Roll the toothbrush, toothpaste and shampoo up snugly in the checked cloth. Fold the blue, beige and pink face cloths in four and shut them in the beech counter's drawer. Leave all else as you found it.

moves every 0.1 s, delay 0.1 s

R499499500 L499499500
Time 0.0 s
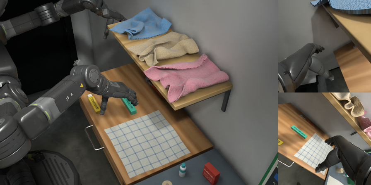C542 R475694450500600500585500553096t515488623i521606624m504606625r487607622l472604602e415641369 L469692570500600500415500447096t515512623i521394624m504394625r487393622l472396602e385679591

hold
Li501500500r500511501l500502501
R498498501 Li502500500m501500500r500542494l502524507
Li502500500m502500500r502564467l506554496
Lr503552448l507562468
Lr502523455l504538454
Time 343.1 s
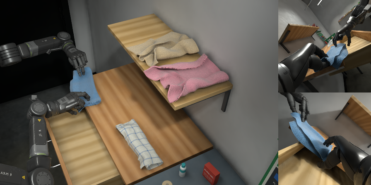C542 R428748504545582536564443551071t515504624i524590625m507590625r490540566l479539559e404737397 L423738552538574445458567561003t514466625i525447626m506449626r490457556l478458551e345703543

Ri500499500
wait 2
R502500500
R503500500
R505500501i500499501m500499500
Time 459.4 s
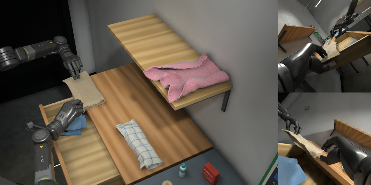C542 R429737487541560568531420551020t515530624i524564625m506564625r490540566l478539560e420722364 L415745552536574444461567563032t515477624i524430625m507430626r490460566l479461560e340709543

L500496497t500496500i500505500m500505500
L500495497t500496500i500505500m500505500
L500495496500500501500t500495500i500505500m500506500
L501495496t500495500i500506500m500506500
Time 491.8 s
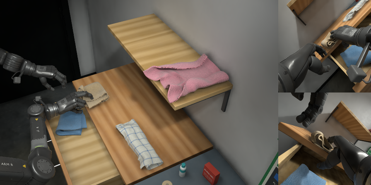C542 R432749507566567535559426532076t515502625i523592625m506593625r490540566l478539560e405733405 L400737525534594505407534489040t515481624i524426626m506426625r490460566l479461560e292691557

hold
R502501499
Rm500497500
hold
Ri500498501
L500498499
L501496500
Ri500497500 L503493501500501501500
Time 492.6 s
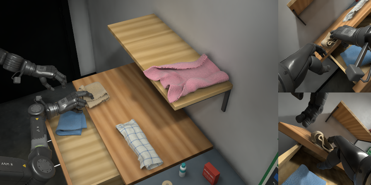C542 R432749508566567534559426532075t515502625i524592626m506592625r490540566l478539560e405733405 L400737525534594505407534489040t515481624i524426626m506426625r490460566l479461560e292691557

L505491502
Ri500498500 L507488502499501502500
L509485503499501503500
L512485503499501503500
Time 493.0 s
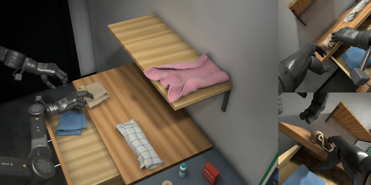C542 R433749508566567534559426532075t515502625i524592625m506592625r490540566l478539560e405733405 L402734526532595504406532490040t515481624i524426626m506426625r490460566l479461560e293690558

L513487503500501503500e512494503
L513489504500501503500
L514491503500502504500
L515495503499502505500
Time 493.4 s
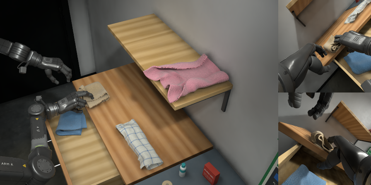C542 R433749508566567534559426532075t515502625i524592625m506592625r490540566l478539560e405733405 L407728528528596502404528491040t515481624i524426626m506426625r490460566l479461560e299688559

L517497503499501505500
L520499503500501505500
L523499502500502506500
L523499501500502507500
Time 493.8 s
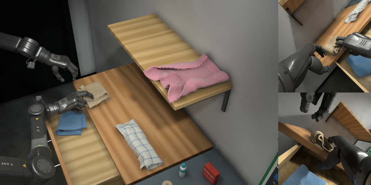C542 R433749508566567534559426532075t515502625i524592625m506592625r490540566l478539560e405733405 L414727529520598501402520493040t515481624i524426626m506426625r490460566l479461560e308688559

L523499500500501506500
L520500499500501504500
L515501498
L512504498501500501500
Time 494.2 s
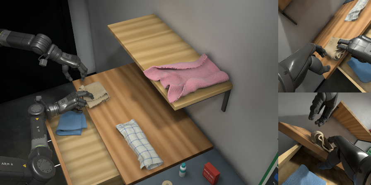C542 R433749508566567534559426532075t515502625i524592625m506592625r490540566l478539560e405733405 L423728530512599500401512496040t515481624i524426626m506426625r490460566l479461560e320688557

L510509498
L508513498500500500500
L506514498
Rm500498500 L503511498
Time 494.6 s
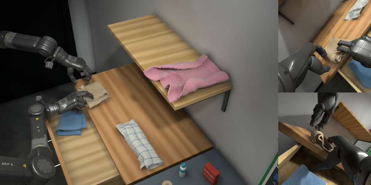C542 R433749508566567534559426532075t515502625i524592625m506592625r490540566l478539560e405733405 L428732529510599500401510496040t515481624i524426626m506426625r490460566l479461560e325690556

L500507498
L497504497
L493503495e495498502
L491502494
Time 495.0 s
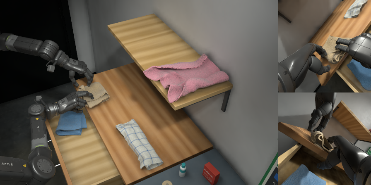C542 R433749508566567534559426532075t515502625i524592625m506592625r490540566l478539560e405733405 L428736529511599500401511496040t515481624i524426626m506426625r490460566l479461560e325692555

Ri500497501 L491500494
L491500494
L491499495
L492499495
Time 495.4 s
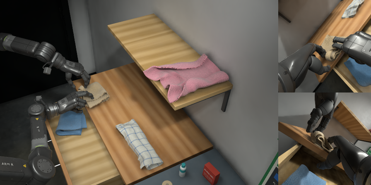C542 R433749508566567535559426532075t515502625i524591626m506592625r490540566l478539560e405733405 L425736527511599500401511496040t515481624i524425626m506426625r490460566l479461560e322691556

Ri500498500 L492499495
L492499495
L492498495
Ri500498500 L492498495
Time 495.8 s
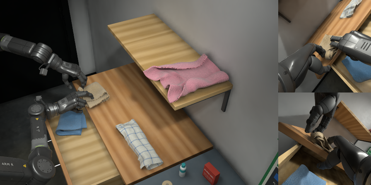C542 R433749508566567535559426531075t515502625i524591626m506592625r490540566l478539560e405733405 L421737525511599500401511496040t515481624i524425626m506426625r490460566l479461560e320691556

Rm500497500 L492499496
L492499496
L492499495
L492499495
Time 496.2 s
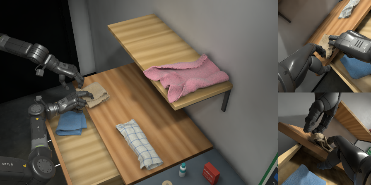C542 R433749508566567535559426531075t515502625i524592625m506592625r490540566l478539560e405733405 L418736524511599500401511496040t515481624i524425626m506426625r490460566l479461560e317691557

Ri500498500m499497500 L492499495
L491499495
L491498495
L492498496
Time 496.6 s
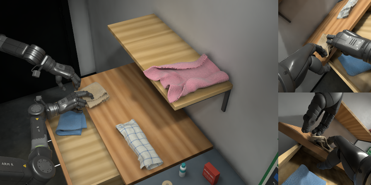C542 R433749508566567535559426532075t515502625i524592625m506592625r490540566l478539560e405733405 L414736522511599500401511496040t515481624i524425626m506426625r490460566l479461560e315691557

L492499497
L492499498
L491497498500500499500
L490496500500499497500
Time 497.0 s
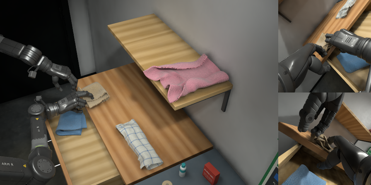C542 R433749508566567535559426532075t515502625i524592625m506592625r490540566l478539560e405733405 L411736521511599500401511496040t515481624i524425626m506426625r490460566l479461560e312691558

Rm500497501 L489494502501498494500
L489493503501498493500
L491492503500498493500
L493493503500499495500
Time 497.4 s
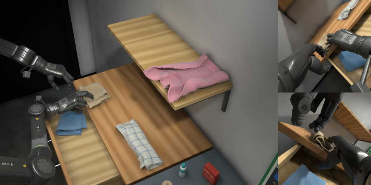C542 R433749508566567534559426532075t515502625i524592625m506592626r490540566l478539560e405733405 L407734522518598501402518494040t515481624i524425626m506426625r490460566l479461560e305690558

L495495502500499496500
Rm500498500 L497497500
L499499499500500499500
L500499499
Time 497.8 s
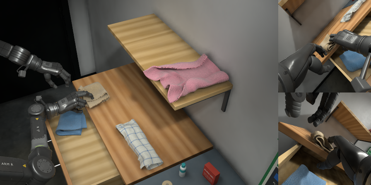C542 R433749508566567534559426532075t515502625i524592625m506592626r490540566l478539560e405733405 L404732523524597501403524492040t515481624i524425626m506426625r490460566l479461560e300689558

Rm500498500
hold
R500499499t500505500i500493500m500494500
R501498499498500504500t500510500i500488500m500489500
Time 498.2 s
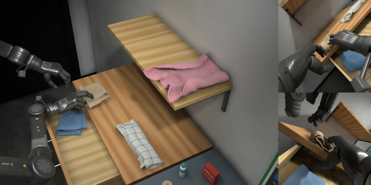C542 R433749507566567534559426532075t515502625i524592625m506592625r490540566l478539560e405733405 L404732523524597501403524493040t515481624i524425626m506426625r490460566l479461560e300689558

R502498500497500507500t500511500i500487500m500488500
R501497500496500508500t500501500i500498500m500496500
R500497499496500509500t500504499i499495500m499496499r500500499l501500499
R501497499496500509500t500500499i500499500m499500500r500500501l501500500
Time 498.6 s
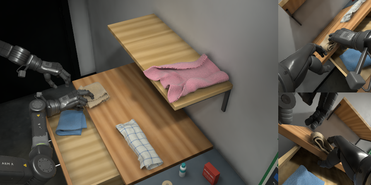C542 R433747508560574532565432534062t515510625i524587625m507587626r490540566l478539560e406732406 L405732523524597501403524493040t515481624i524425626m506426625r490460566l479461560e300689558

R502496500495500509500t500504500
R502495500495499509500i500497500m500498500r500500501
R502495500496499508500t501511499i499493500m500494499r500501498l500500499
R502495500496500508500t500502500i500494500m500495500r500500499l500499500
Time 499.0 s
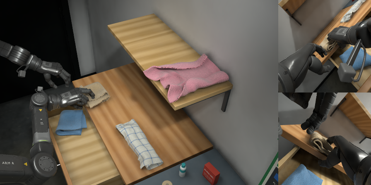C542 R433746508550582527572443539058t515514624i524586625m506586625r490540566l479539560e407730407 L405732523524597501403524493040t515481624i524425626m506426625r490460566l479461560e300689558

R501495500496500508500i500494500m500495500l500500501
R501495499496500507500i500495501m500495501r500500501l500500501
R500497499497500505500i500495500e504494504
Rt500501500i500499500m500499500
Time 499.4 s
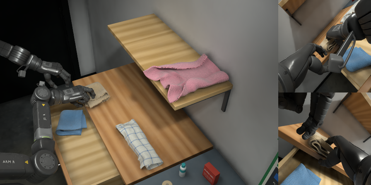C542 R434744508542588523577452541052t515516624i524582626m506582625r490540566l479539560e407728409 L405732523524597501403524493040t515481624i524425626m506426625r490460566l479461560e300689558

Rt500510499i499495499m500495499r500500498l500500498
Rt500499500i500497500m500497500r500499500l500500499
Rt500503500m500497500r500499500
Rt500495500i500497500m500497500r500500501l500500501
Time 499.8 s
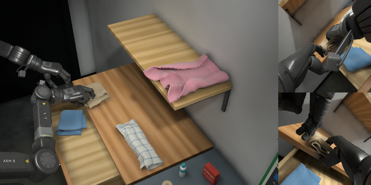C542 R433744508541588522578453542047t515519624i524581625m506581625r490540565l478539559e408727410 L405732523524597501403524493040t515481624i524425626m506426625r490460566l479461560e300690558

R498500498502499497500t500503500i500495500m500495500
R496501497505499491500t500503500
R494502496508499487500i500495500m500495500
R493502496509499485500t500503500i500495500m500495500
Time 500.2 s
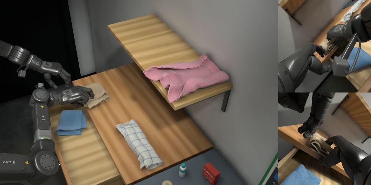C542 R433744508548583527573445540043t515520624i524578625m506579626r490540566l478539560e408729408 L405732523524597501403524493040t515481624i524425626m506426625r490460566l479461560e300690558

R493502497508499486500t500503500i500495500m500494500
R494501497506499489500i500495500m500494500
R495500497504499492500t500503500i500495500m500494499
R496500497503500495500t500503500i500494500m500494499
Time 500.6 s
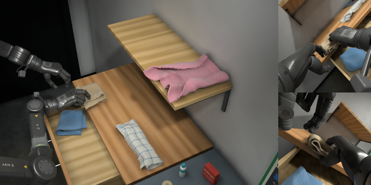C542 R431744507562570535561429535036t515523624i524574626m506574626r490540566l478539560e406733405 L405732523524597501403524493040t515481624i524425626m506426625r490460566l479461560e300690558

R497499497t500503500i500494499m500494499
R498498498t500503500i500494500m500495500
R498497498t500503500i500494500m500495500e502497501
R497496498499500501500t500503500m500495500
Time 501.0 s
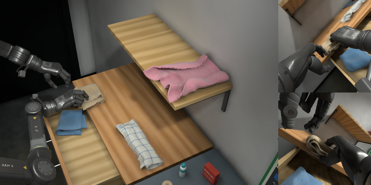C542 R430744507564567536559426533028t515526624i524569626m506569626r490540566l478539560e406733404 L405732523524597501403524493040t515481624i524425626m506426625r490460566l479461560e300689558

R498494498499500503500t500504500i499493499m500494499
R498494499498500504500i499492499m500494499
R499495499t499504500m500494499
R499496499t499504500i500494500m500494500
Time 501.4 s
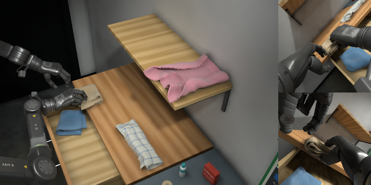C542 R429742506562571535562429535019t516529624i524563626m506564625r490540566l478539560e406732404 L405732523524597501403524493040t515481624i524425626m506426625r490460566l479461560e300689558

Rt500505500i500494500m500495500
Rt500506500i500493500m500494500
Rt500507499i500492499m500493499
Rt500508499i499490499m500492499
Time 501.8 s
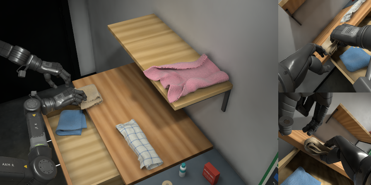C542 R429742506562571535562429535014t515531625i525560627m507560627r490540566l478539560e406732404 L405732523524597501403524493040t515481624i524425626m506426625r490460566l479461560e300689558

Rt500503499i499495498m499492498
Rt500510497i498492497m499494497
Rt501520494i497488496m499490495r500501498l501500498
Rt502527491i496484495m499486493r500500497
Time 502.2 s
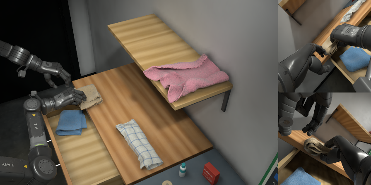C542 R429741506562571535562429535012t515531625i525558627m507558627r490540566l478539560e406732404 L405732523524597501403524493040t515481624i524425626m506426625r490460566l479461560e300689558

Rt502527490i496483494l501501497
Rr500500497
Rr500500497l501500498
Rr500500497l500500498
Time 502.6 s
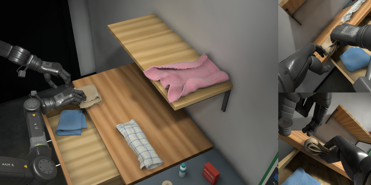C542 R429741506562570535561429534008t515534625i524557627m507558627r490540562l479540556e407732404 L405732523524597501403524493040t515481624i524425626m506426625r490460566l479461560e300689558

R500500498r500500497l500500498 L499498499
R499498498l500500498 L499496500
R499493497500499500500r500501497l500501498 L498493501501500498500
R498488496500498500500l500501498 L497490501501500497500
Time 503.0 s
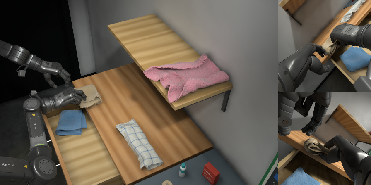C542 R429740506562571535561429535008t515535625i524557627m507558627r490540559l479540554e407732404 L404732523525597501403525493040t515481624i524425626m506426625r490460566l479461560e299689558

R498486494500496499500r500501498l500501498 L497487502501500496500
R498486493501495499500r500501498l500501498 L497484504501500495500
R499489491501494499500 L497483503501500494500
R498490490501493499500r499501499e512494484 L497483503500500494500
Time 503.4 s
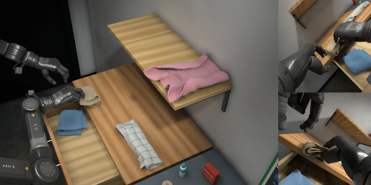C542 R428735504560570539559428538007t515535625i524556627m507558627r490541557l478541551e409731401 L403726525531595503405531493040t515481624i524425626m506426625r490460566l479461560e296688558

R498491489501491499500r499502499 L497483502500500494500
R498492488501491499500 L498483502501500494500
R498494487501490499500t502524491 L499483501501500494500
R498494487501489499500 L499483501501500494500
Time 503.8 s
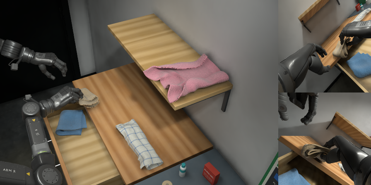C542 R427732500556569547552427544007t515535625i524557627m507558627r490543556l478542551e414729393 L403719526539592503408540493040t515481624i524425626m506426625r490460566l479461560e291685558

R499495487501489499500 L500483500500500494500
R499495487501489500500 L500483499500500494500
R500496487500489500500 L501483499501500493500
R500497487500489500500 L502482498501501493500
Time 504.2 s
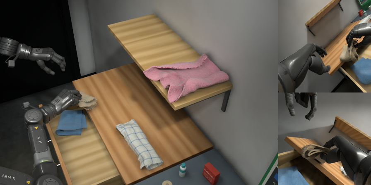C542 R426730495547568556544427551007t516535625i524557627m507557627r490543556l478542551e418726382 L403712527548588504412548493040t515481624i524425626m506426625r490460566l479461560e288684558

R500498488501489500500e508487475 L503483498501501493500
R500499488501490500500 L504483498500501493500
R500499488500490500500 L504483498500501493500
R500499488500490500500 L504483498501500493500
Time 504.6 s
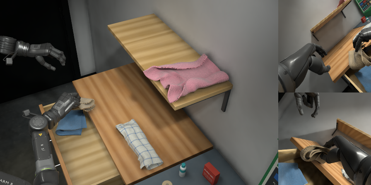C542 R426730491538568563536426557007t516535625i524557627m507557627r490543556l478542551e421721371 L405705527557582504418557495040t515481624i524425626m506426625r490460566l479461560e287683557

R501499488501490500500 L505483497501500493500
R501501488501490500500 L505483496500501493500
R501501488500490500500 L505484496500501493500
R501501488500491500500 L505485496501501494500
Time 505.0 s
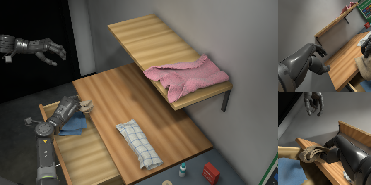C542 R426731486528567568527426562007t517535625i524557627m507557627r490543556l478542551e422717362 L408698526565576504424565496040t515481624i524425626m506426625r490460566l479461560e287684557

R501501489500491500500 L506485496501501495500
R501501489501490500500 L506485495500501496500
R501501488501490500500 L505486495500501496500
R501502488500490500500 L505487495500500496500
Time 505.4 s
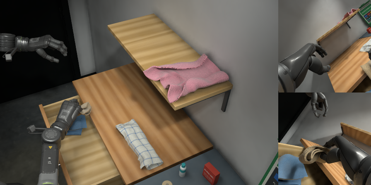C542 R426732482518567572518426565007t517535625i524557627m507557627r490543556l478542551e422714354 L411692524570571503429570497040t515481624i524425626m506426625r490460566l479461560e289684558

R502502489500490500500 L506487494500500496500
R502502490500490500500 L507487492500501496500
R502502490500491500500 L507487492501501496500e512500501
R502502490501491500500 L507487492501500496500
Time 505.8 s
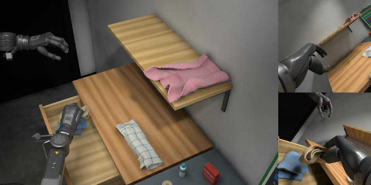C542 R427733478508568573508426567007t517534625i524557627m507556626r490543556l478542551e421711349 L414687522574567502433574498040t515481624i524425626m506426625r490460566l479461560e293686558

R502502490501490500500 L507487491500500496500
R502503490500490500500 L508488489500501497500
R503504490500490500500 L508488489500501497500
R503505491500490500500 L509489489500501497500
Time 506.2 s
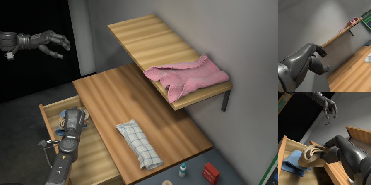C542 R428734474497567574499426567007t518534625i524557627m507556626r490543556l478542551e421711346 L417682518577564502436577499040t515481624i524425626m506426625r490460566l479461560e299686559

R503505491500490500500 L509489489500500497500
R503505492500491500500 L509489488500500498500
R503506492500491500500 L509489487500501498500
R503507492501490500500e499506504 L510489487501501498500
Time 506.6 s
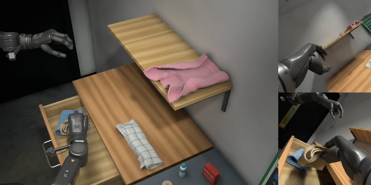C542 R429737470487567573489426566007t518534625i524557627m507556626r490543556l478542551e421710346 L422677513579561501439579499040t515481624i524425626m506426625r490460566l479461560e306688559

R503507492501491500500e499506505 L509491488
R502507493500492500500e500503505 L508492489500500499500
R501504495500494500500 L505494491
R501502497500496500500 L503496494
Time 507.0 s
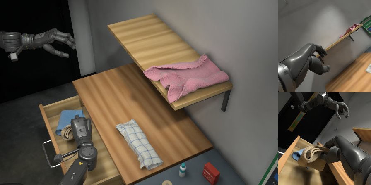C542 R430741467478567571481426564007t518534625i524557627m507556626r490543556l478542551e420712348 L426674509581559501441581500040t515481624i524425626m506426625r490460566l479461560e314689558

R500501498500498500500
L500498499
L499499499500500499500
L499499499
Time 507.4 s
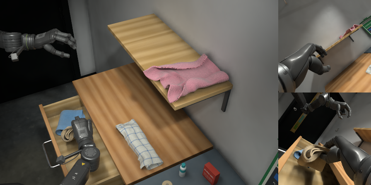C542 R430741466476567570479426564007t518534625i524557627m507556626r490543556l478542551e421712349 L427673508581559501441581500040t515481624i524425626m506426625r490460566l479461560e317689557

hold
hold
hold
hold
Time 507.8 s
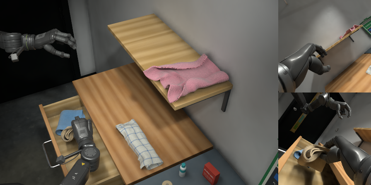C542 R430741466476567570480426564007t518534625i524557627m507556626r490543556l478542551e421712349 L427673508581559501441581500040t515481624i524425626m506426625r490460566l479461560e317689557

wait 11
R499500501
R499501502
R498503503
R497504504500500499500
